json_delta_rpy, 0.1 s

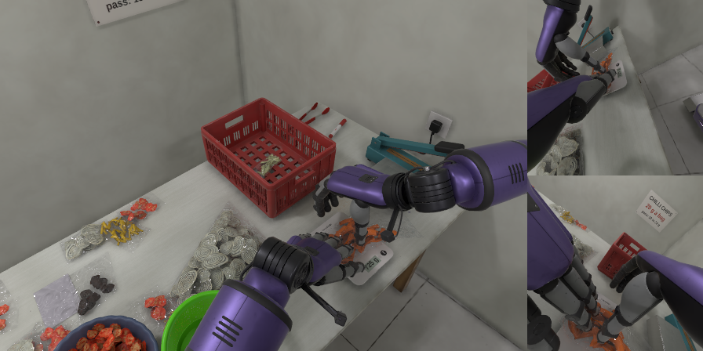R 775 -280 99, 21 5 -98, 97 5 22, 110, tips 17 -18 215, 36 118 219, 7 118 219, -22 114 212, -48 117 191. L 655 -82 41, -2 10 -99, -28 96 10, 51, tips 97 -182 130, 47 -251 170, 8 -269 179, -31 -254 171, -69 -211 155. Camera 385 263 937, 56 -42 -71, -64 -77 -4

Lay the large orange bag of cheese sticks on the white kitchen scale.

{"left": {"position": {"x": 0.1, "y": 0.8, "z": -3.4}, "grip": 0.30}}
